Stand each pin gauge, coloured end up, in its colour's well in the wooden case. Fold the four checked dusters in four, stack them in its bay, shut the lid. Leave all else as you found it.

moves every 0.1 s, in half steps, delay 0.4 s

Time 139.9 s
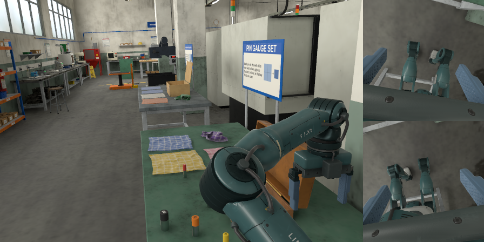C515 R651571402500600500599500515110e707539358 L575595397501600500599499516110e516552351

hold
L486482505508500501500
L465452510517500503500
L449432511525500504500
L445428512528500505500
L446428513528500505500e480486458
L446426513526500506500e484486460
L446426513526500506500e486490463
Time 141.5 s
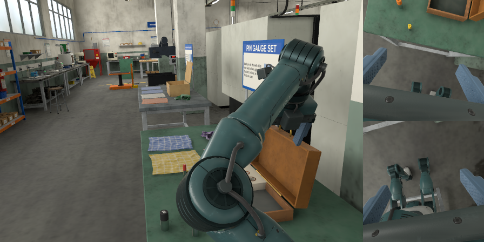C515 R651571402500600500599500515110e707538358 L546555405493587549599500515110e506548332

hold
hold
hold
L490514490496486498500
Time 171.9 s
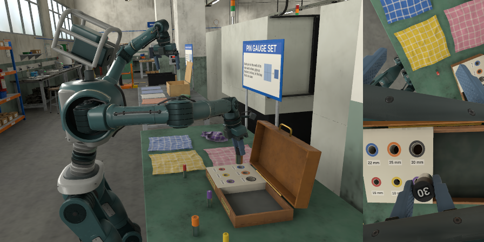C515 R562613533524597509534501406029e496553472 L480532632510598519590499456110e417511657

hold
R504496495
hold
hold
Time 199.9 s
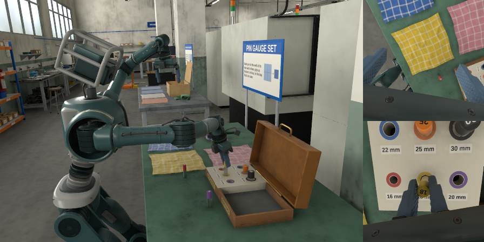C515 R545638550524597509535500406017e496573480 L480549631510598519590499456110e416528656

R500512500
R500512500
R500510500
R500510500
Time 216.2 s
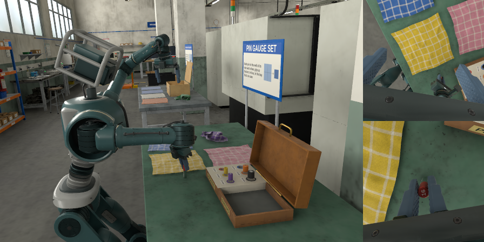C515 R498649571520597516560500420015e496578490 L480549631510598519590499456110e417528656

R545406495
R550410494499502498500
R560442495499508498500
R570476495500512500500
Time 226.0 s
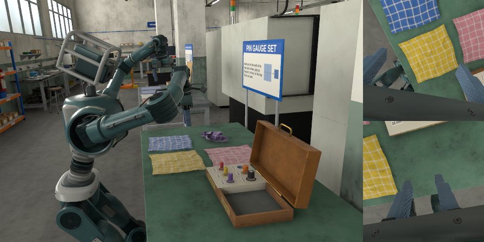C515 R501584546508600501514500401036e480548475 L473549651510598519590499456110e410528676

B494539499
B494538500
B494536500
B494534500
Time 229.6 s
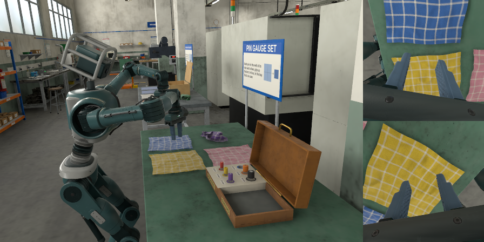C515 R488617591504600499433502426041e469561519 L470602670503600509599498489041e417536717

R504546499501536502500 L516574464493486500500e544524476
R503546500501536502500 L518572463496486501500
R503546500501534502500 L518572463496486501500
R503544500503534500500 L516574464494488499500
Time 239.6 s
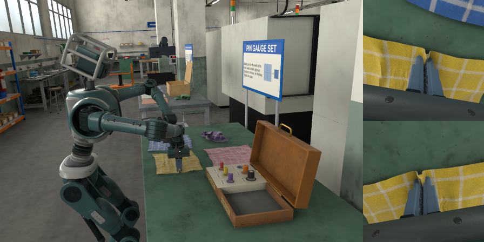C515 R489659589500600500401500484003e470581520 L478659647500600499599500515003e445563702

R504454499 L504456502
R504456499497500500500 L505456504
R506454498 L505456504
R507456500 L507454503
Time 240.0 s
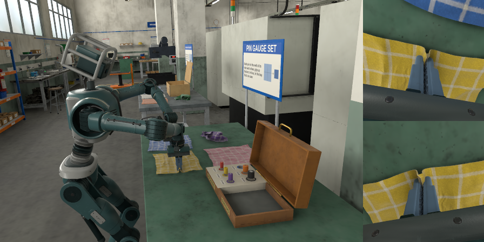C515 R489655589500600501401500484003e470579519 L478655648499600500599501515003e444561703

R514458500 L514456502
R521460502 L521460505
R524460503 L523462506
R524460503 L525460504
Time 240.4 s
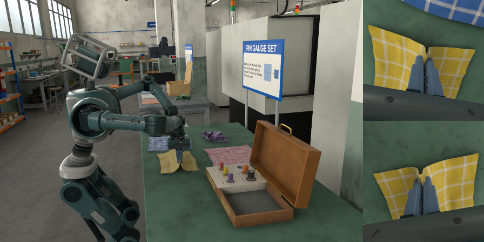C515 R490645589500600500401500484003e470574519 L479645648500600500599501515003e442557704

R526460502 L525460504
R527462503 L525460504e498482494
R525462504 L525460504e499480491
R525460504 L523460506
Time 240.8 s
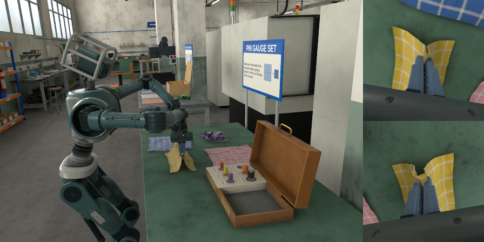C515 R495637589500600500401500484003e470571520 L484636649500600500599500515003e441554704

R524460503 L525462504
R524464503 L523464506
R516476501 L515478504
L504492502
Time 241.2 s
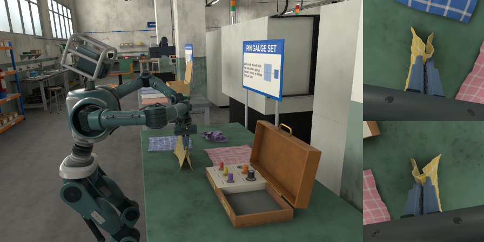C515 R501627590500600500401500484003e471567522 L490627650500600500599500515003e441550703

hold
hold
hold
hold
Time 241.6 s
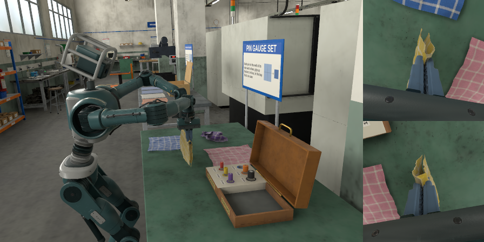C515 R503623591500600500401500484003e471565524 L493623650500600500599500515003e441549702

hold
hold
hold
hold
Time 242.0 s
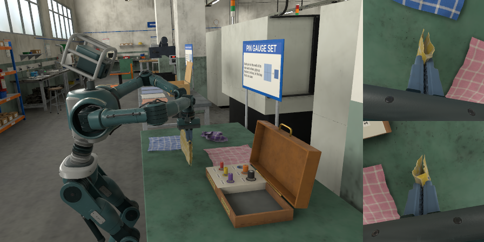C515 R503623591500600500401500484003e471565524 L493623650500600500599500515003e441549702

hold
R490512497 L492510499
R482522495 L483520497
R478526496 L479526495
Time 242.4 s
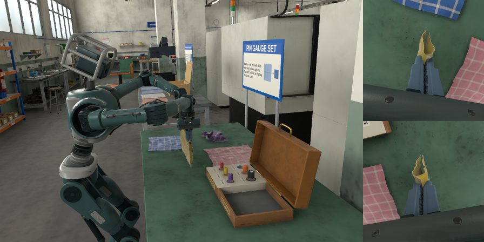C515 R503623591500600500401500484003e471565524 L493623650500600500599500515003e441549702

R479526498502500499500 L479524495
R478524496500500497500e496504488 L478524496500498497500
R477522494501500494500e495500486 L476522497501500494500
R475520496501500494500 L475520496501500494500
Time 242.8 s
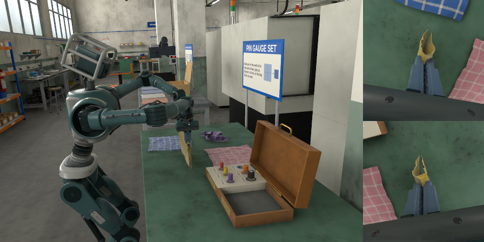C515 R500627590500600500401500484003e470566522 L490626649500600500599500515003e441550702

R475522496501500494500 L475522496501500494500
R477522494501500494500 L476522497501500494500
R476522497501500494500 L476522497501500494500
R475522496501500494500 L476520497501500494500
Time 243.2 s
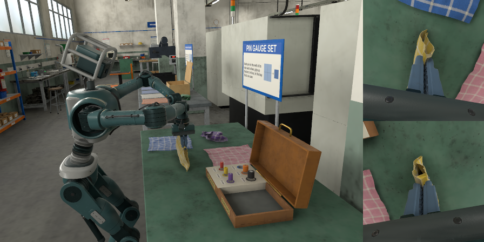C515 R495631590503600501401503484003e470567519 L485631649503600501599497515003e440550704

R477522494501500494500 L475522496501500494500
R477522494501500492500 L475522496501500492500
R475524496500500490500 L475524496502500489500e497494500
R473524497502500489500 L476524497502500489500
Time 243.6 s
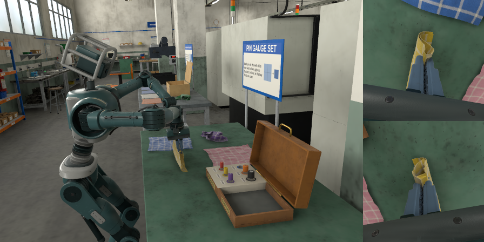C515 R490636589507600501402507484003e469569517 L480635648507600501599493515003e439551706

R475524496502500489500 L475524496502500489500
R474524494502500489500 L475524496504500488500
R474524494502500489500 L473526497504500488500
R475526496502500489500 L473524497502500489500e503520508
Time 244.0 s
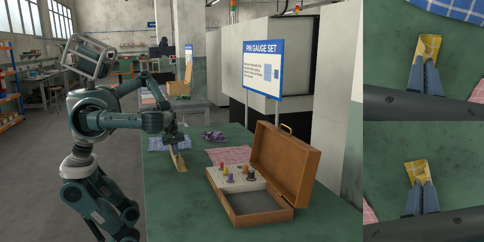C515 R485641588514599502402514484003e468571514 L474640647514599502598486515003e438550706

R475526496502500489500 L475524496502500489500e504536512
R475522496501500487500 L475524496501500487500
R474522494501500487500 L475522496501500487500
R472520495502500489500 L473520497502500489500
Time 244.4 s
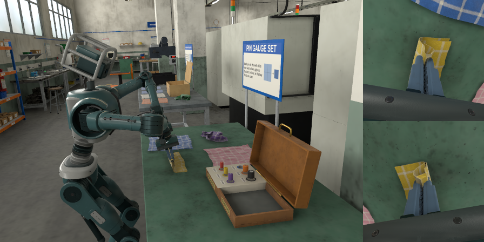C515 R479646587522597504404523484003e467574513 L469645646522597503596478515003e439552706

R472520495502500489500 L473520497504500488500
R472520495502500489500e502512506 L473522497504500488500
R474520494502500489500e501514509 L473520497502500489500
R478518496500500490500 L478516496501500492500
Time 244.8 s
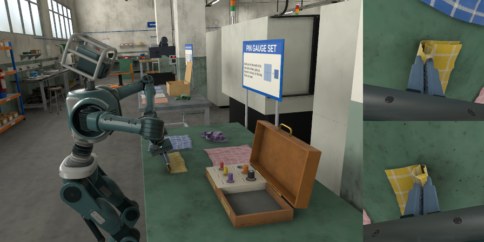C515 R474651586531595505406531484003e467578512 L463650645531595504594469515003e440558707

R481514497500500493500 L481512497503500493500
R482510495501500494500 L482510498503500493500
R485508496501500494500 L483508497501500494500
R490506497
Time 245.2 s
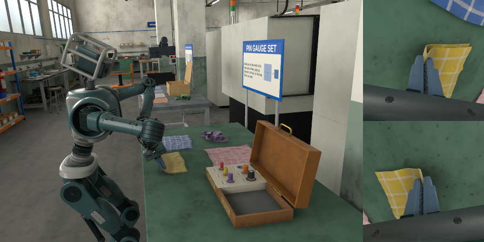C515 R468655585539592506410540485003e467581514 L457654644539592506591461514003e443563705

L497502500
hold
hold
R500498500500500500513 L500500500500500500513
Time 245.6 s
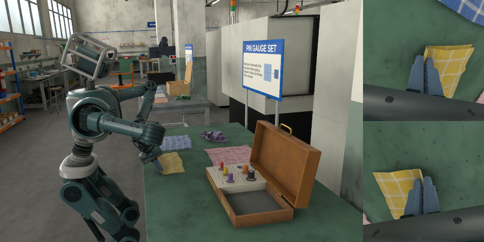C515 R465657585542590506411543485003e467584515 L454656644541591506590458514003e444567704

hold
hold
hold
hold
hold
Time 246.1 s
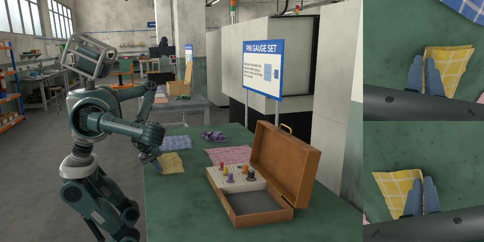C515 R465657585542591506411542485013e467584515 L454656644541591506590458514015e444567704

R497480500500500510500 L496480501499500508500
R492458499497500519500 L490460500498500518500
R489448498494500523500 L487450499496500522500
R487452499496500522500 L486456498496500522500e478450513
R493470500499502516500 L492472499498500514500
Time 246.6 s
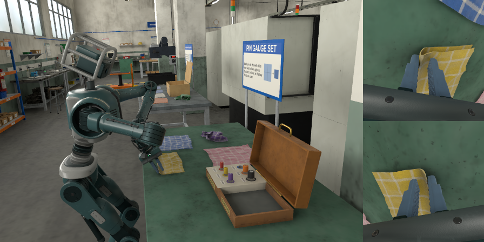C515 R465655585540592506410540485016e467583514 L454654644539592506591460514016e444565704

R497488500
hold
hold
R500492510497484500540 L501490512500504503534
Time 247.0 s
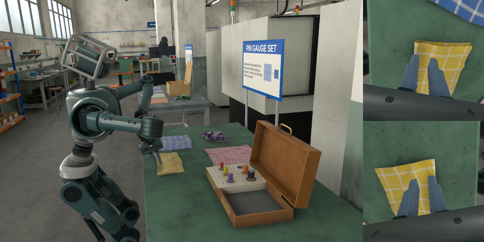C515 R462646585526597504405526485016e466576512 L452646644526596504595473515016e440556707

R499484520494470502540 L503478525502508506500
R499478527495464503540 L505472531500512507500
R501478526495464503535 L505472531500512507500
R500480524495466503500e508472521 L503472529500512507500
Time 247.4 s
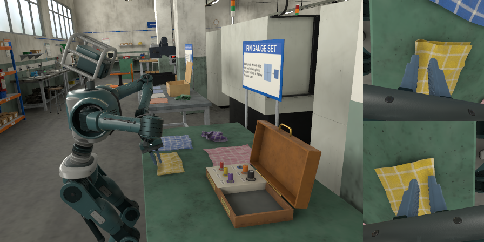C515 R462645585525597504405525481022e467575512 L452645644525597504596474514016e438555708

R500478524493466505500e508474521 L503472529502512506500e460496533
R500478524493464505500e507480520 L505474531502512506500e458510537
R500478524495464503500e505484521 L503474532500512507500
R500480524495464503500 L505472531500512507500
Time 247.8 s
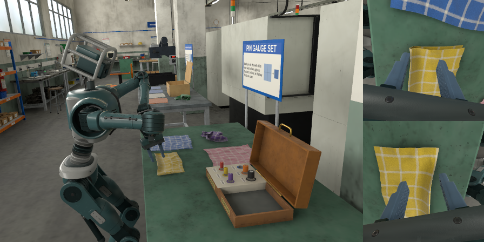C515 R463640591521598506413522456058e469570516 L453639651521598502598479505050e430551716

R500478524495466503500 L505472531502510506500
R499480523495466503500 L503474529502510506500
R499480523495466503500 L505474531500512507500
R500478524495464503500 L503474532500512507500
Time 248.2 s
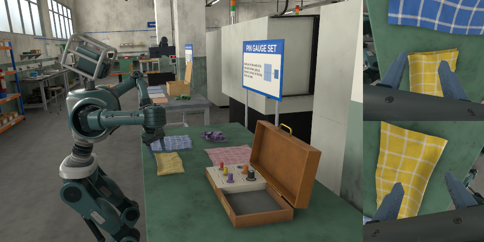C515 R463636596516598507427517434066e470566521 L454633657517599501599483496050e420551723

R500478524493464505500 L502472530502512506500
R499478523493464505500 L503472529502512506500
R499478523495466503500 L505472531500512507500
R499480523495466503500 L505474531500510507500
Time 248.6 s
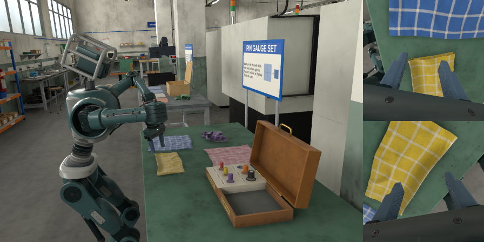C515 R463631601512599507445512417066e471564525 L455627664512599500599488488050e413551727

R500480524495466503500 L502474530502510506500
R500478524495464503500 L503472529502512506500
R500478522495464503500 L505472531499512506500
R500478522495464503500e501484529 L506472533499512506500
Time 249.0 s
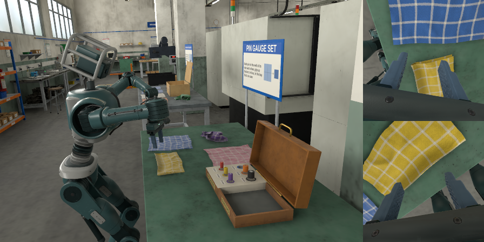C515 R463627606507600505468507405066e472562530 L456621670508600500598492479050e407552730

R499480523495466503500 L503474532500512507500
R499480523495466503500 L502474530502512506500
R500480522495468503500 L505474528502510506500
R500486514497480502500 L503484518501506504500
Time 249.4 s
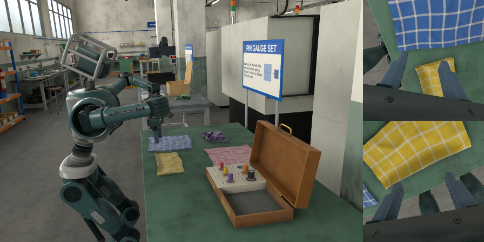C515 R463622611503600503494503400066e473559536 L457615677504600499596496471050e403552731

R501496504498492501500 L500494507
hold
hold
R514538502500502500484
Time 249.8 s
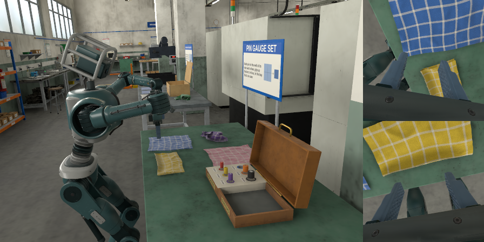C515 R463618615500600500515500401066e473558541 L458611683500600500593500464050e401552732

R528576505
R533596506
R532594507
R532592507
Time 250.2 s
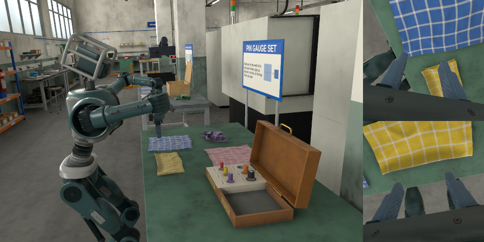C515 R464621615500600500515500401065e473559541 L458610683500600500593500464050e401552732

R531588505
R519572503
R507554503
R500544500
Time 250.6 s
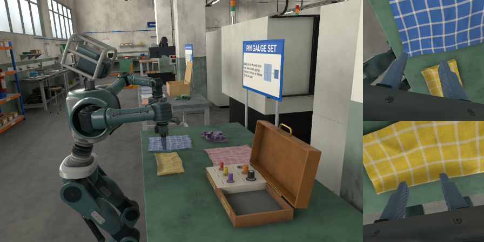C515 R471641616500600499515499401050e475571544 L458611683500600500593500464050e401552732

R500540500
R500524500
R500508500
hold
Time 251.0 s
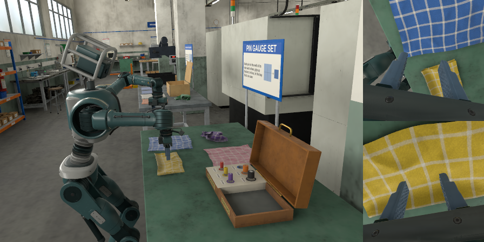C515 R473655616500600499515499401050e475578545 L458611683500600500593500464050e401552732

hold
hold
R500502500
R500506500
R500508500
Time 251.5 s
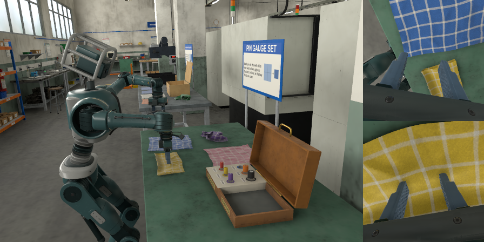C515 R473657617500600500515500401050e475580546 L458611683500600500593500464050e401552732

R500506500
R500506500
R500508500
R500508500
R500506500
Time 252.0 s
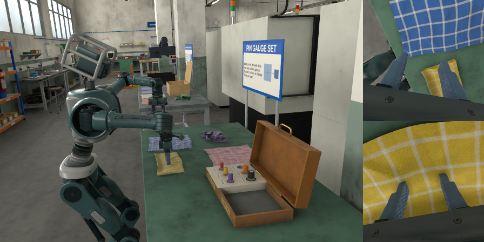C515 R473659617500600499515499401050e475581546 L458611683500600500593500464050e401552732

R500508500
hold
hold
R500508500500500500490
R500506500500500500490
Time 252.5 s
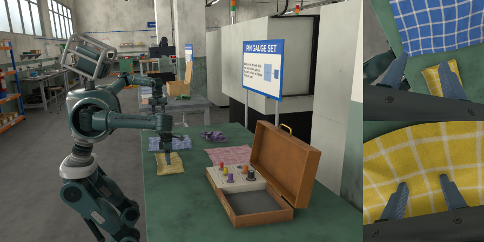C515 R473659617500600499515499401050e475581546 L457610683500600500593500464050e401552732

R500506500500500500490
R500506500500500500490
R500506500500500500490
R499506498500500500490
R499506498500500500490
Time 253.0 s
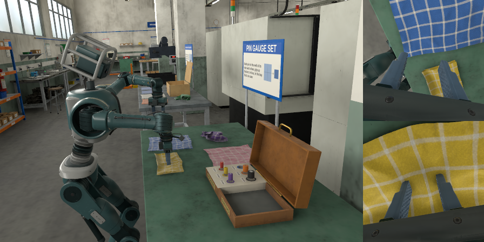C515 R473659617500600500515499401038e475581546 L458611683500600500593500464050e401552732

R499506498500500500490
R500506500500500500490
R500508500500500500494
R500506500501500502495
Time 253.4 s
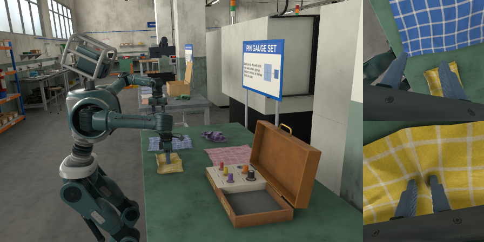C515 R473659617501600500515500401019e475581546 L458611683500600500593500464050e401552732

hold
hold
R500508500
hold
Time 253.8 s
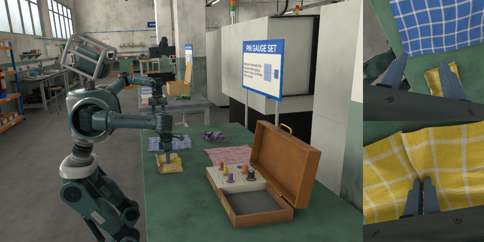C515 R473659617501600500515500401002e475581546 L458610683500600500593500464050e401552732

R500506500
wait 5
R500508500
hold
R500506500
hold
hold
hold
hold
R500508500
hold
hold
R500506500
hold
hold
hold
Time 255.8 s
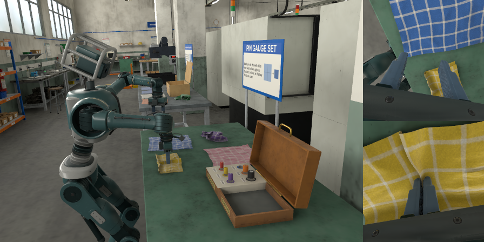C515 R473659617500600500515500401002e475581546 L458610683500600500593500464050e401552732

hold
R500508500
hold
hold
R500506500
hold
hold
hold
hold
R500508500
hold
hold
R500506500
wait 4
R500508500
hold
hold
hold
R500504500
R500500500
R500496500500502500500
R500490500
R500474500
R499458498
R499450498
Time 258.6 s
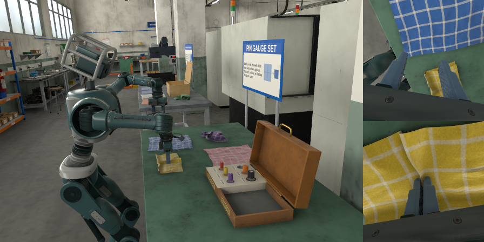C515 R473659617500600500515500401002e475581545 L458611683500600500593500464050e401552732

R498450501498500501500
R500452500
R498454501
R500472500
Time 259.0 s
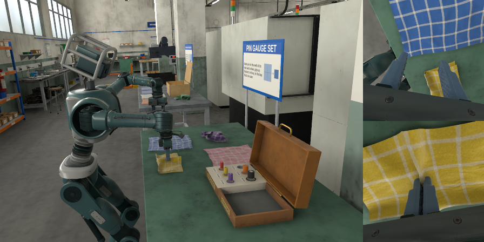C515 R473653616500600500515500401002e475577544 L458611683500600500593500464050e401552732

hold
R500500500
hold
hold
